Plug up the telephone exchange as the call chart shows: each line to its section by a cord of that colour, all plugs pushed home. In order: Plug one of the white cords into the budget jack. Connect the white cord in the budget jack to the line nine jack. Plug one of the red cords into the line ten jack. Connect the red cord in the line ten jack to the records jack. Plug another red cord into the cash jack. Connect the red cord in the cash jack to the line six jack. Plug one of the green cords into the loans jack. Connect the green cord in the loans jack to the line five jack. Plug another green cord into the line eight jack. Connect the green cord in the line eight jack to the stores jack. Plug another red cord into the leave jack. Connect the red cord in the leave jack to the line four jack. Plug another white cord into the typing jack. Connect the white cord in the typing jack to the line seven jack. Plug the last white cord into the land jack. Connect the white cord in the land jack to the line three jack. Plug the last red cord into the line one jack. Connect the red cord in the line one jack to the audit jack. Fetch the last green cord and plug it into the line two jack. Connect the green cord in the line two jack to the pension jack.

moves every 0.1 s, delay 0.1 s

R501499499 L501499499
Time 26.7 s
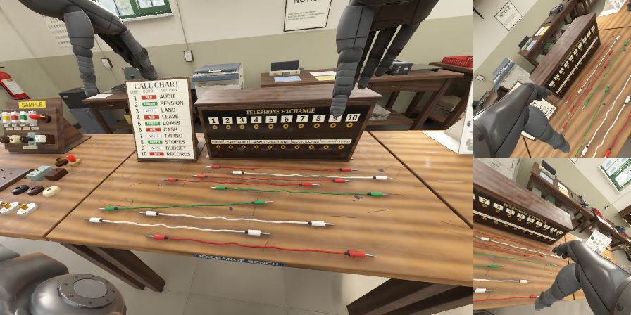C537 R536517314500600500549500587096t515488623i521606624m504606625r487607622l472604602e581492242 L444510334500600500451500413096t515512623i521394624m504394625r487393622l472396602e384510276 E530530

Lm500502500
Li498500500m500519499r500511501l500502501
Li496500500m500544485r500542494l502524507
Li495500500m502554462r502563467l506554496
Lm502539457r503549448l507560468
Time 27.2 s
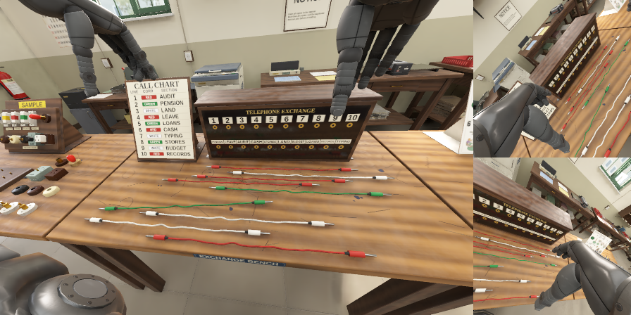C537 R536517314500600500549500587096t515488623i521606624m504606625r487607622l472604602e581492242 L444510334500600500451500413080t515512623i517394624m504440608r488439612l474425609e384510276 E530530

Li498500500m502516470l505537455
Ll501510466
Lm500501494l500500486
Lm500500496r500500498l500498495
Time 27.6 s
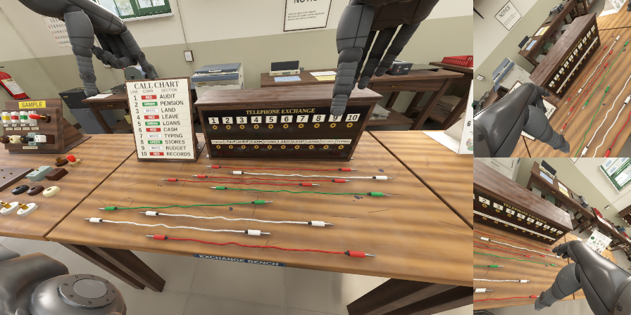C537 R536517314500600500549500587096t515488623i521606624m504606625r487607622l472604602e581492242 L444510334500600500451500413072t515512623i515395624m506456577r490460570l478462563e384510276 E530530

Rm500498500 Lm500500497r500500496l500499497
Ri498500500m500481499r500489501l500498501
Ri496500500m500456485r500458494l502476507
Ri495500500m502446462r502437467l506446496
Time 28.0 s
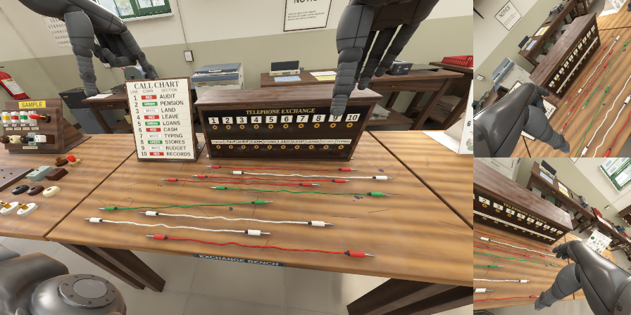C537 R536517314500600500549500587091t515488623i519605624m504582622r487588622l472597606e581492242 L444510334500600500451500413072t515512623i515394624m506456575r490460567l478461560e384510276 E530530

Rm502460457r503451448l507440468
Ri498500500m502484470l505463455
Rl501490466
Rm500499494l500500486
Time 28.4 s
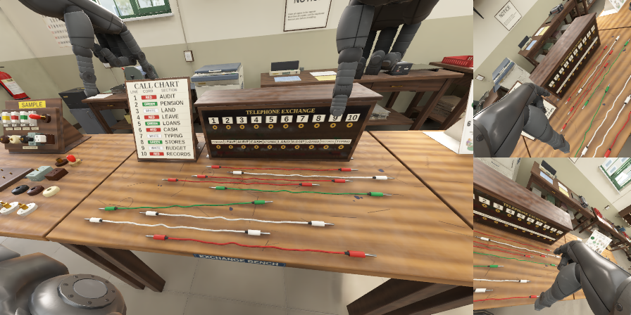C537 R536517314500600500549500587072t515488623i515605624m506544579r490540571l479538566e581492242 L444510334500600500451500413072t515512623i515394624m506456574r490460567l478461560e384510276 E530530

Rm500500496r500500498l500502495
R500497498m500500497r500501496l500501497 L500496498
R500490497e499496503 L500490497e498493498
R499482497501500500500r500500498e499490503 L500482497501500500500e497484496
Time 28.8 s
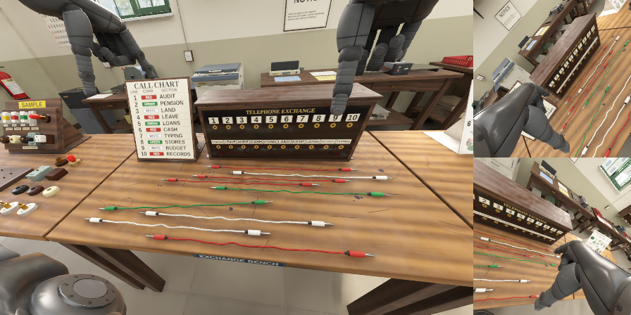C537 R536516314500600500549500587072t515488623i515606624m506544575r490540567l478539560e581492242 L444509334500600500451500413072t515512623i515394624m506456574r490460567l478461560e384510276 E530530

R499476497r500500499e498484502 L500476497e497476495
R500473497e496482501 L500473497e499472495
R501472499e494481500 L500472498e500472495
R501477500e495482500 L501476500e499475496
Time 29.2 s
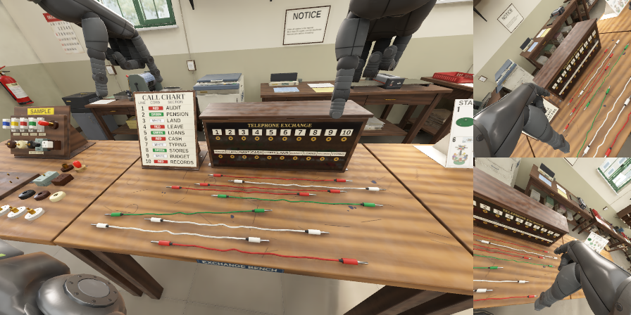C535 R539516319500600501549499587072t515488623i515606624m506544575r490540566l478539560e583496248 L447509339500600501451501413072t515512623i515394624m506456574r490460567l478461560e387509280 E530530

R502480500e497482499 L501479501e498477497
R502480500e497481499 L501479501e498477497
R502479500e497481499 L502479500e498477497
R501479500e496481500 L502478499e499477498
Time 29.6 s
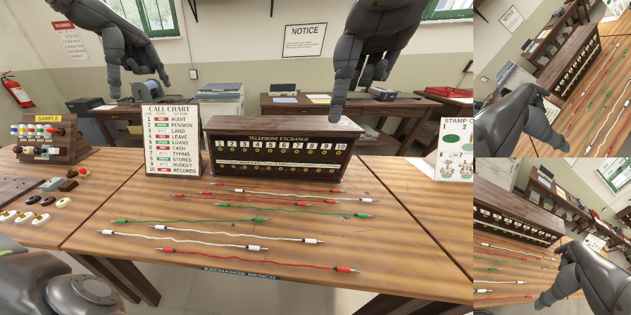C533 R541517323500600500549500587072t515488623i515606624m506544575r490540566l478539560e584498251 L450510343500600501451501413072t515512623i515394624m506456574r490460567l478461560e389509283 E530530

R502479500e497481500 L502479500e499477498
R502480500e497481500 L502480501e498477498
R502480501e497481500 L502479501e499477499
R502481501e497482501 L502480500e499478500
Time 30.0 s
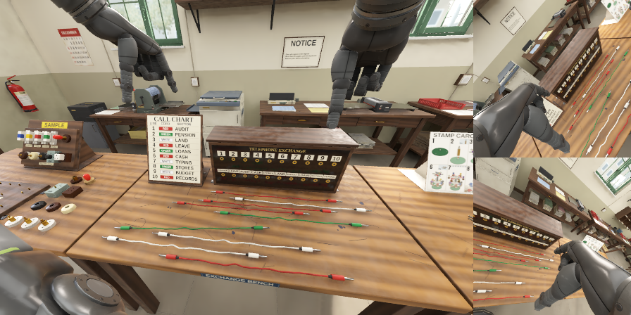C531 R543519327500600500549499587072t515488623i515606624m506544575r490540566l478539560e585500254 L452512347500600501451501413072t515512623i515394624m506456574r490460567l478461560e391509286 E530530

R502484501e499484502 L502483500e498481500
R502490500e501489503 L502490501e497487501
R502498500499500500500 L502497501499500500500e498495502
R502500500
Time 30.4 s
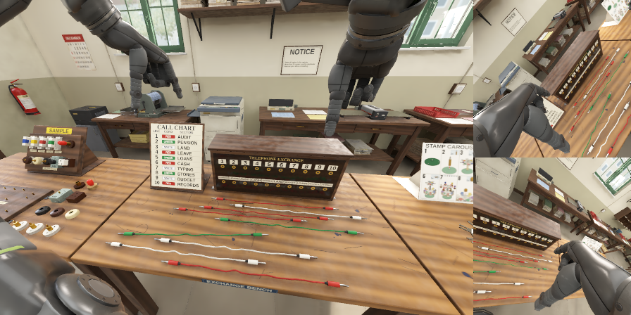C530 R545522329500600500549500587072t515488623i515606624m506544575r490540566l478539560e587503257 L453515349500600500451500413072t515512623i515394624m506456574r490460567l478461560e392510288 E530530

hold
hold
hold
E499501
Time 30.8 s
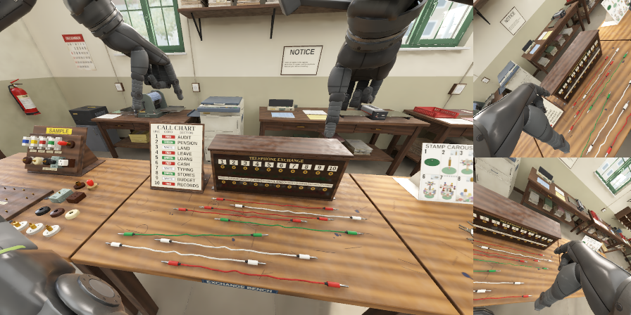C530 R545522329500600500549500587072t515488623i515606624m506544575r490540566l478539560e587502257 L453515349500600500451500413072t515512623i515394624m506456574r490460567l478461560e392510288 E530530

E483509
E455524
E423541
E403551
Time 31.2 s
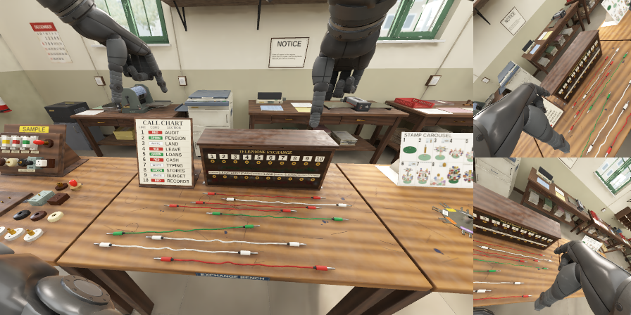C535 R529520335500600500535500594072t515488623i515606624m506544575r490540566l478539560e582501271 L436513342500600500465500406072t515512623i515394624m506456574r490460567l478461560e384508271 E522534

E402551
E424540
hold
hold
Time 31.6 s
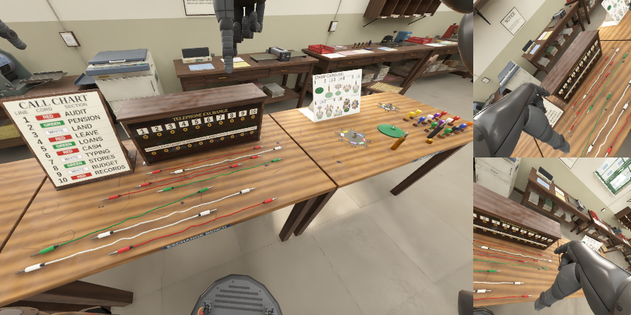C546 R491517341500600500501500600072t515488623i515606624m506544575r490540566l478539560e563497299 L401509315500600500499500400072t515512623i515394624m506456574r490460567l478461560e377505231 E501545

hold
hold
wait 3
L501499500
L499501501
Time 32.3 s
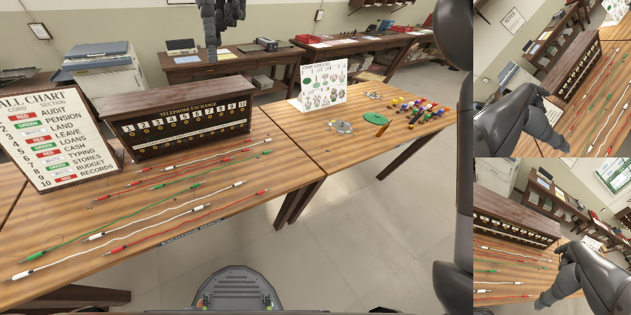C547 R489516341500600500498500600072t515488623i515606624m506544575r490540566l478539560e561497300 L399509313500600500501500400072t515512623i515394624m506456574r490460567l478461560e377504228 E500546

L496505503500501499500
L492510505500503498500
L487516507500504496500
L484522509501505495500
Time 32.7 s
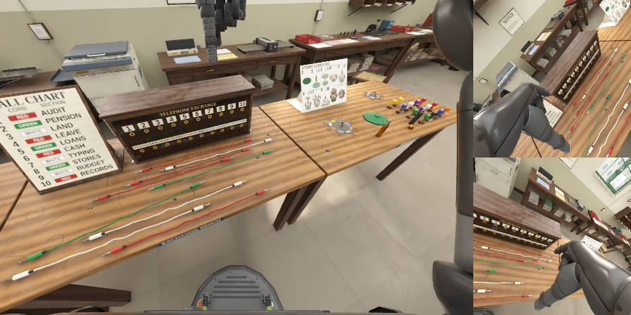C547 R489516341500600500498500600072t515488623i515606624m506544575r490540566l478539560e561497300 L396514315503600500498500400072t515512623i515394624m506456574r490460567l478461560e374509230 E500546

L482527512501506495500
L482534514501507494500
L482540515501508493500
L484546516501509493500
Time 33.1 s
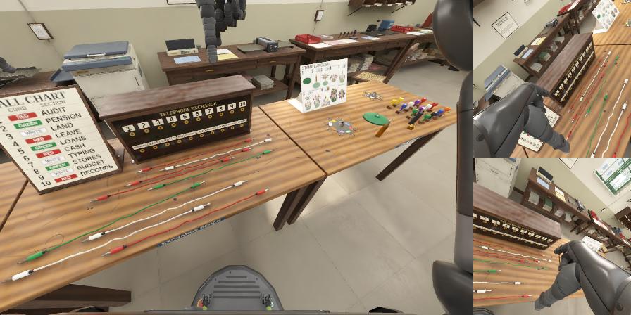C547 R489516341500600500498500600072t515488623i515606624m506544575r490540566l478539560e561497300 L388528320513599501488502401072t515512623i515394624m506456574r490460567l478461560e367524233 E500546

L487551518501509493500
L491556519502509492500
L496561519502510492500
L503563519502510492500
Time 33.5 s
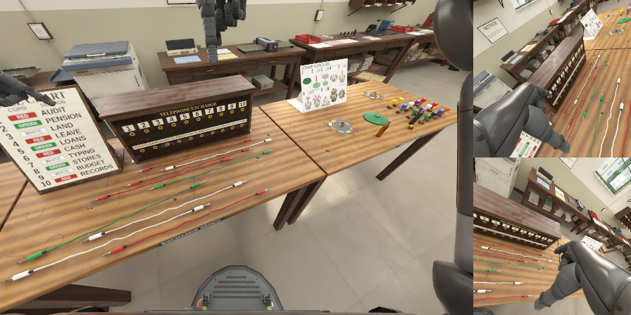C547 R489516341500600500498500600072t515488623i515606624m506544575r490540566l478539560e562497300 L384551328524597501475507403072t515512623i515394624m506456574r490460567l478461560e363547239 E500546

L510564519503510492500
L516563518504511492500
L522563517504511492500e513557513
L527559515504510492500e517555513
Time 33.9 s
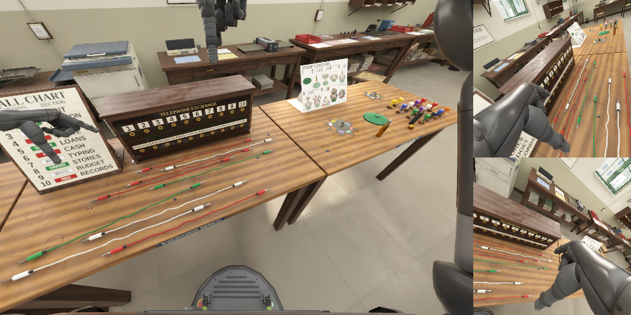C547 R489516341500600500498500600072t515488623i515606624m506544575r490540566l478539560e562497300 L390578335536593501462515409072t515512623i515394624m506456574r490460567l478461560e366571245 E500546

L531555513504509492500e521552512
R501499499 L534549511504509493500e523547510
L535543510505508494500e523541509
L535537508504507494500e523536508
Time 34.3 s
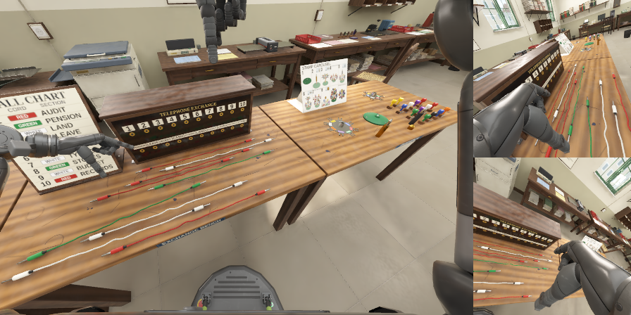C547 R489516341500600500498500600072t515488623i515606624m506544575r490540566l478539560e562497300 L404599341545589501452525416072t515512623i515394624m506456574r490460567l478461560e375591250 E500546

L532530506504506495500e521530506
L529524505504505496500e519524505
L524518503503504497500e516519503
L518512502502503498500
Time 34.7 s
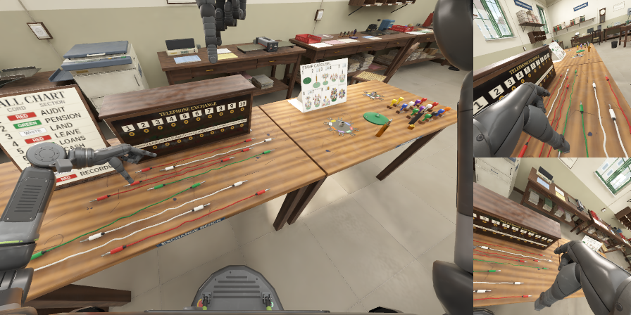C547 R489516341500600500498500600072t515488623i515606624m506544575r490540566l478539560e561497300 L416610343551586502448533421072t515512623i515394624m506456574r490460567l478461560e383602253 E500546

L511507500
L505502500501500499500
hold
L501498499500500500500
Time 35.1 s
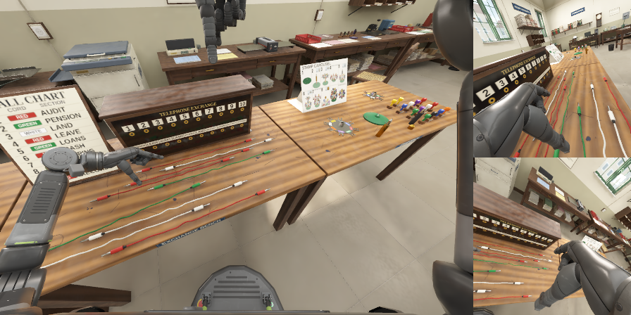C547 R489516341500600500498500600072t515488623i515606624m506544575r490540566l478539560e561497300 L418612344553585502447535422072t515512623i515394624m506456574r490460567l478461560e385604253 E500546

L501498499
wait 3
L501498499
L501497499
hold
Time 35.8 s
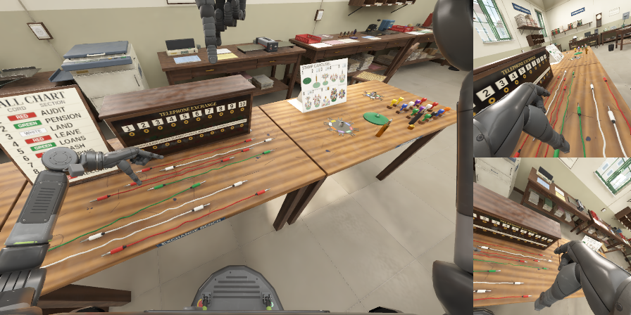C547 R489516341500600500498500600072t515488623i515606624m506544575r490540566l478539560e561497300 L418612344552585502447534422072t515512623i515394624m506456574r490460567l478461560e385604253 E500546

hold
hold
R501499499500500501500
R499501499499500502500
R495505498498499505500
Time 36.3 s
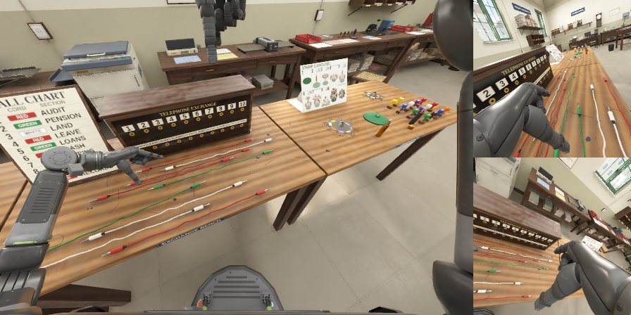C547 R488517341499600499498501600072t515488623i515606624m506544575r490540566l478539560e561497300 L418612344552585502447534422072t515512623i515394624m506456574r490460567l478461560e385604253 E500546

R489509496496499508500
R483513495493499512500e501509507
R477516492489499516500e502512509
R473517489486499521500e504516511
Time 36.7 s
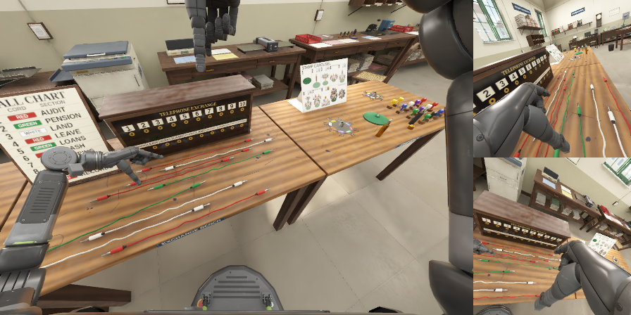C547 R480522339483598489496510599072t515488623i515606624m506544575r490540566l478539560e562501303 L418612344552585502447534422072t515512623i515394624m506456574r490460567l478461560e385604253 E500546

R469517484483500524500e505521514
R466516480478502527500e505524515
R464511476473503529500e505528516
R465505474468505532500e507532516
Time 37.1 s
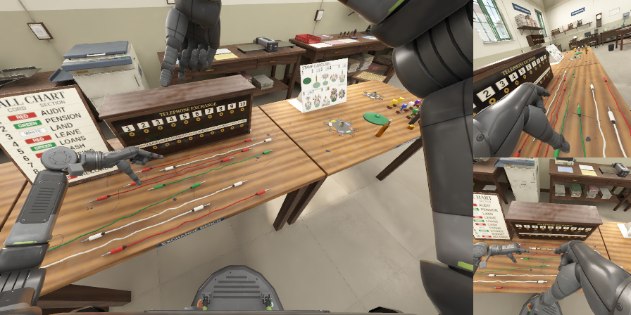C547 R465528330450578462489538592072t515488623i515606624m506544575r490540566l478539560e564511309 L418612344552585502447534422072t515512623i515394624m506456574r490460567l478461560e385604253 E500546

R467497472462507533500e508536516
R471489474456509533500e508539515
R477481478450511533500e508542514
R485474485443512532500e510546512
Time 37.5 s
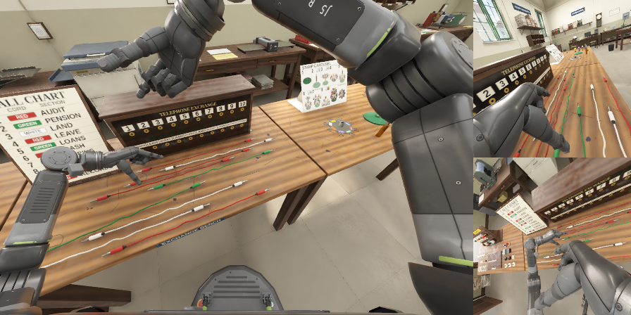C547 R451522319421516441473577558072t515488623i515606624m506544575r490540566l478539560e568526315 L418612344552585502447534422072t515512623i515394624m506456574r490460567l478461560e385604253 E500546

R494469495438512530500e511547510
R503469508433510528500e508550507
R513472522429509526500
R521480535424507525500
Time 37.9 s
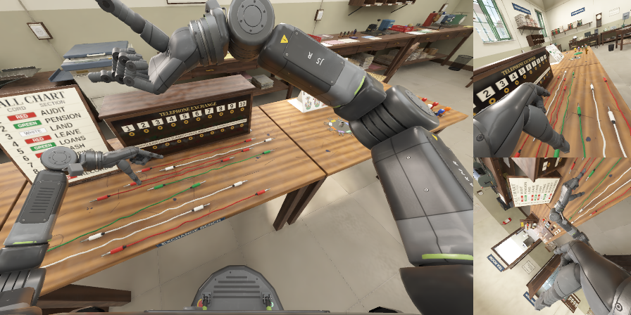C547 R451507323422441478444581484072t515488623i515606624m506544575r490540566l478539560e572546318 L418612344552585502447534422072t515512623i515394624m506456574r490460567l478461560e385604253 E500546

R527493545422505524500
R531509552421503523500
R535525555420501523500
R536542554420500523500
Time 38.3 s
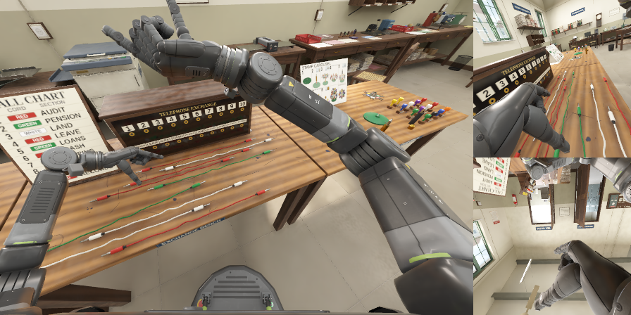C547 R463509347443442558426505432072t515488623i515606624m506544575r490540566l478539560e577568315 L418612344552585502447534422072t515512623i515394624m506456574r490460567l478461560e385604253 E500546

R535558548422499523500
R533571539423499524500e509549478
R531580527425500524500
R528585515428502523500
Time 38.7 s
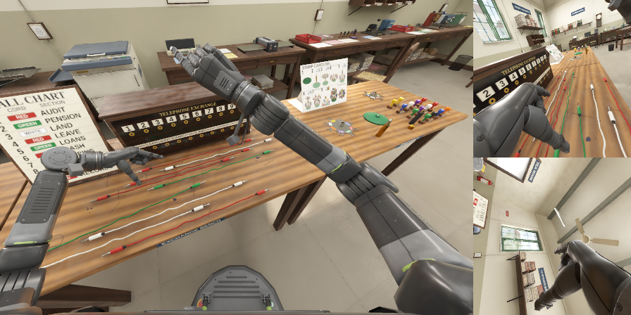C547 R476540365450513586440423476072t515488623i515606624m506544575r490540566l478539560e581587307 L418612344552585502447534422072t515512623i515394624m506456574r490460567l478461560e384604253 E500546

R525586503433504521500e508538473
R524585494437506518500
R526579492444510515500
R529572494452513510500
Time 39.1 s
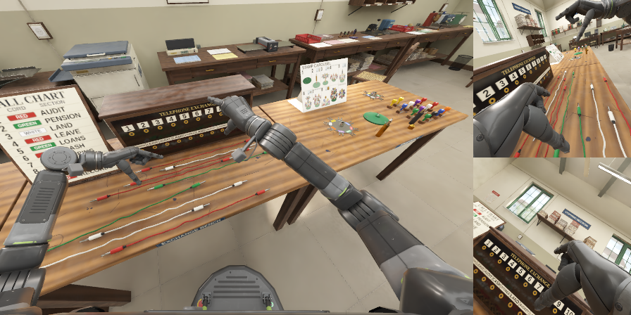C547 R486577364445565552463425555072t515488623i515606624m506544575r490540566l478539560e584602295 L418612344552585502447534422072t515512623i515394624m506456574r490460567l478461560e384604253 E500546

R530565495460515506500
R531560493464515503500e501518479
R529553489469514502500e500517480
R525546487473513501500e500514482
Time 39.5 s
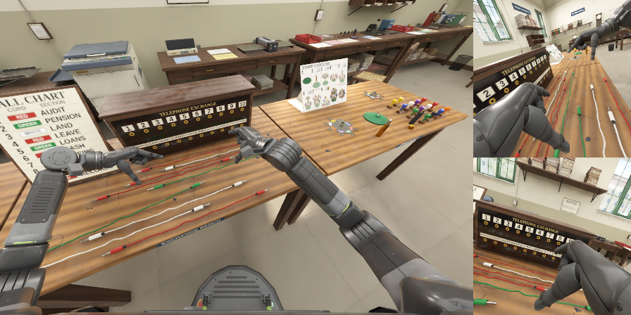C547 R498604360448582523483464592072t515488623i515606624m506544575r490540566l478539560e585610286 L418612344552585502447534422072t515512623i515394624m506456574r490460567l478461560e384604253 E500546

R521540486476511501500e500511485
R518533486480509501500e500509487
R515526487484507500500e500507490
R512519489488506500500e500505492
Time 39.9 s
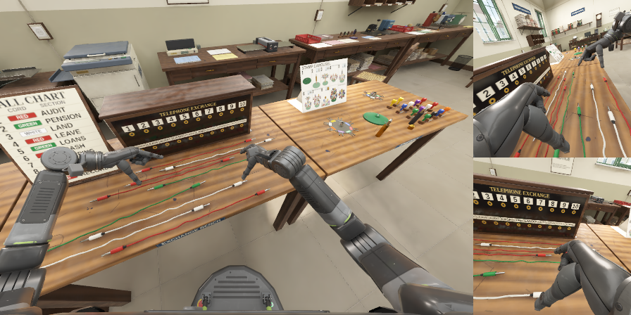C547 R506619354449586505496492600072t515488623i515606624m506544575r490540566l478539560e586614280 L418612344552585502447534422072t515512623i515394624m506456574r490460567l478461560e384604253 E500546

R509511493492504500500e500503495
R505506496
R502502498
R501500499499500499500
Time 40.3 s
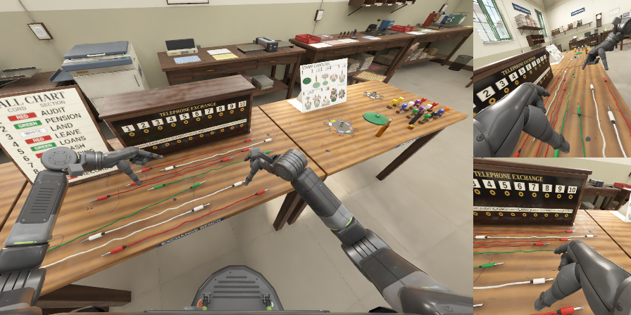C547 R508622352449586500500500600072t515488623i515606624m506544575r490540566l478539560e586615278 L418612344552585502447534422072t515512623i515394624m506456574r490460567l478461560e384604253 E500546

hold
R501498500500500500500
R501499500t500502500i500499500 Lt500498500i500501500
Rt500507502i500493502 L502499499t500493502i500507502
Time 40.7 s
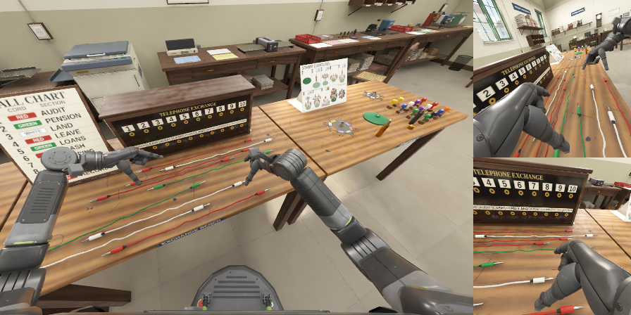C547 R508622352449586500500500600071t515488623i515605624m506544575r490540566l478539560e586615279 L418612344552585502447534422071t515512623i515395624m506456574r490460567l478461560e384604253 E500546

R501498499501500501500t500512501i500488501 Lt500488501i500512501
Rt500513500i500485497 Lt500487500i500515497
Rt500511496i500488494 L501499500t500489496i500512494
R502499500t500509491i500489486 Lt500491491i500511486
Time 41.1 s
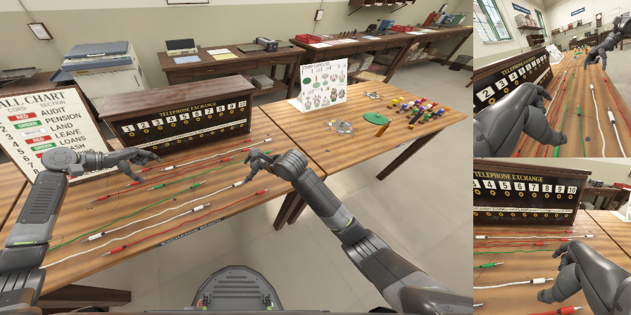C547 R508622352449586501500499600047t515504623i515587622m506544575r490540566l478539560e586615278 L418612344552585502447534422047t515496623i515413622m506456574r490460567l478461560e384604253 E500546

Rt501512484i501489486 Lt501488484i501511486
Rt501510486i501490490 Lt501490486i501510490
Rt501511491i501490496 Lt500489491i501510496
Rt501511497i501491499 Lt501489497i501509499
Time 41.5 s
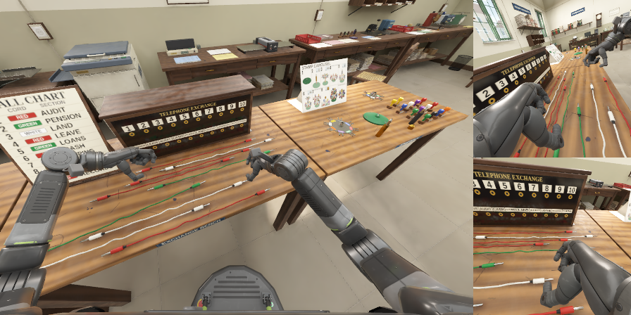C547 R508622352449586500500499600026t517517607i516573608m506544575r490540566l478539560e586615278 L418612344552585502447534422026t516483607i516427608m506456574r490460567l478461560e384604253 E500546

Rt501511499i501489500 Lt501489499i501511500
R502499499t501509500i501495500 Lt501491500i501505500
Rt500505500i500496500 Li500504500
Rt500504500i500498500 Lt500496500i500502500
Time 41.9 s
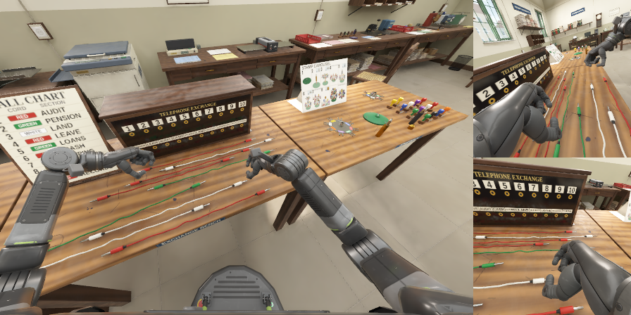C547 R509622352449586500500499600010t518529607i518565608m506544574r490540566l478539560e586615278 L418612344552585502447534422010t517471607i518435608m506456574r490460567l478461560e384604253 E500546

Rt499499498i501493497m500500499r500500499l501500499 Lt500501498i501507497m500500499r500499499l501500499
Rt500496500i500499500m501500500r499500500 Lt500504500i500501500m501500500
Rt500501500i500499500m500500501r499500500 Lt500499500i500501500m500500501 B500501503
Rt501510496i501492496m500500499r500500498l500500499 Lt501490496i502508496m500500499r500500498l500500499 B502504513
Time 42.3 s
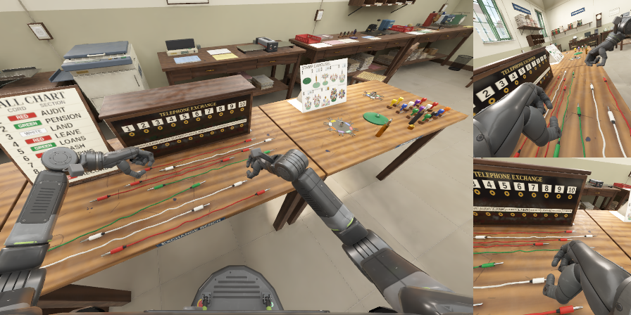C547 R508622352449586500500499600009t517528606i518562608m507543574r490540566l479539559e586615278 L418612344552585502447534422009t517471606i518438608m507456574r490459566l479461559e384604253 E500546

Rt500501500i500501500m499500500r501500500l500500501 Lt500499500i500499500m499500500r500500501l500500501 B504509528
R499499500t500499501l500500501 Lt500501501r500500501l500500501 B506514544
Rm500500501r500500501 Lm500500501 B507519557
B508522564
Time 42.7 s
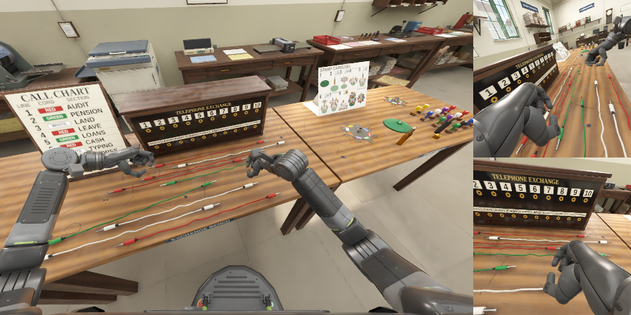C547 R508622352449586500500499600006t517531606i518562607m506543574r490540566l479539560e585615278 L418612344552585502447534422006t518468606i518438607m506456574r490460566l479461560e384604253 E500546

B508523568
B508522566
B507520561
B506517552
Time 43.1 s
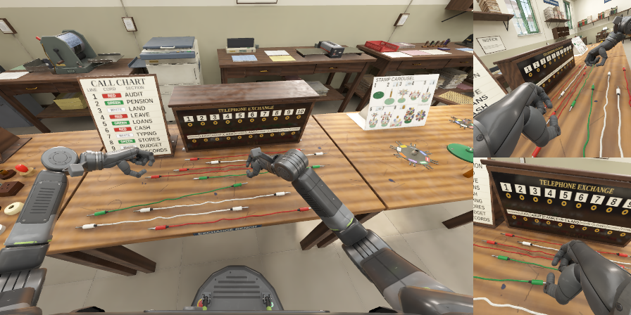C547 R509622351449586500500500600007t517531606i518562608m506543574r490540566l479539560e587615278 L418612344552585502447534422007t518469606i518438608m506456574r490460566l479461560e385604253 E500546

B505513540
R502499499 B503507523
hold
hold
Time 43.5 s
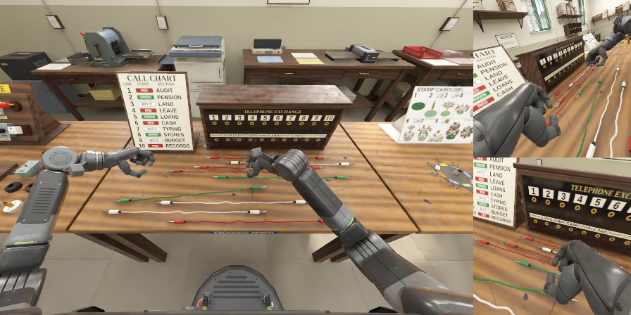C547 R509622352449586500500500600007t517531606i518562608m506543574r490540566l479539560e587615278 L419612344553585502447534422007t518469606i518438608m506456574r490460566l479461560e385604253 E500546

hold
hold
hold
hold
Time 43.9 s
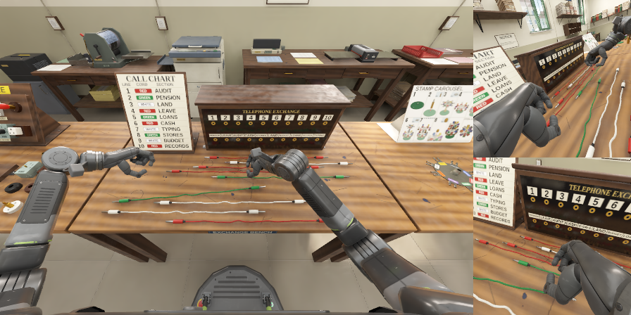C547 R508622352449586501500499600007t517531606i518562608m506543574r490540566l479539560e586615278 L418612344552585502447534422007t518469606i518438608m506456574r490460566l479461560e384604253 E500546

hold
hold
R499503508
R496507519
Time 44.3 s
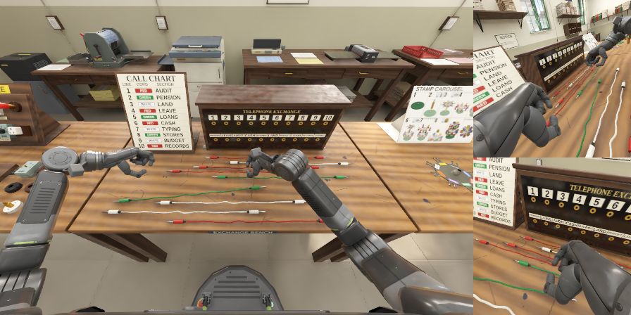C547 R508622353449586501500499600007t517531606i518562608m506543574r490540566l479539560e586615279 L418612344552585502447534422007t518469606i518438608m506456574r490460566l479461560e384604253 E500546

R492511531
R491515540
R491520547
R494525549
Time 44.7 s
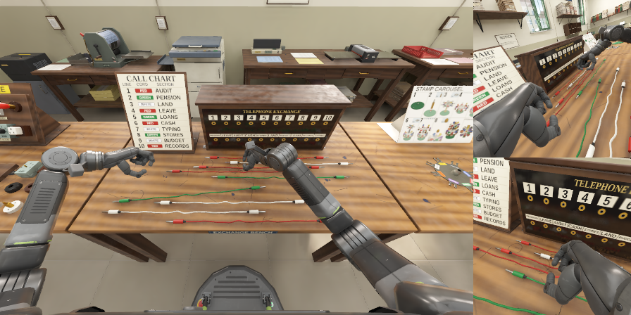C547 R504629368449586500500500600007t517531606i518562608m506543574r490540566l479539560e578613286 L418612344552585502447534422007t518469606i518438608m506456574r490460566l479461560e384604253 E500546

R502528540
R509529528500501500500
R512524516
R510516508
